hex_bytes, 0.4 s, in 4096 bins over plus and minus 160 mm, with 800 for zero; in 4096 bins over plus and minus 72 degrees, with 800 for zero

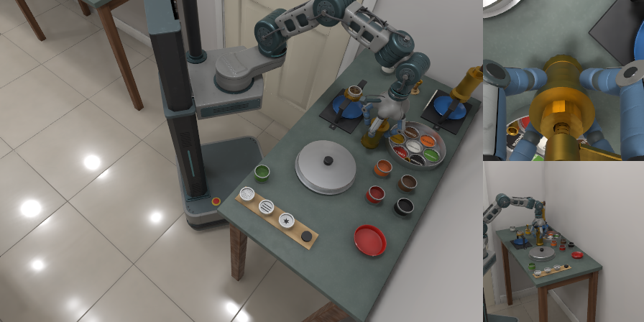R 490 874 705, 0 100 0, 69 0 72, 55, tips 0 -37 157, 37 0 157, 0 37 157, -37 0 157. Base. Camera 959, 1 84 54, 100 -2 0

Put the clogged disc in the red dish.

80880D7808008008008A080078C80187780080280087680278D800801800800800
